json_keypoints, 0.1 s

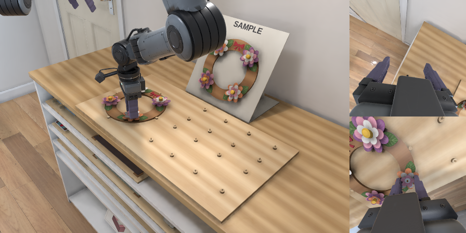R 133 -143 44, -1 0 -100, -65 -76 1, 35. L 508 380 222, 45 0 -89, 0 -100 0, 94. Base. Camera -539 -684 612, 72 40 -57, 49 -87 0
{"right": {"points": [134.0, -142.7, 164.3, 151.0, -122.2, 44.2, 115.5, -163.8, 44.5]}, "left": {"points": [453.3, 380.3, 329.2, 507.6, 323.2, 222.2, 507.5, 437.2, 222.1]}, "base": [0.0, 0.0, 0.000]}

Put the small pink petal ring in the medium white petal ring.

{"right": {"points": [134.0, -142.7, 164.5, 153.3, -119.5, 44.3, 113.2, -166.5, 44.7]}, "left": {"points": [453.2, 380.2, 329.0, 507.5, 323.2, 222.0, 507.4, 437.2, 222.0]}}
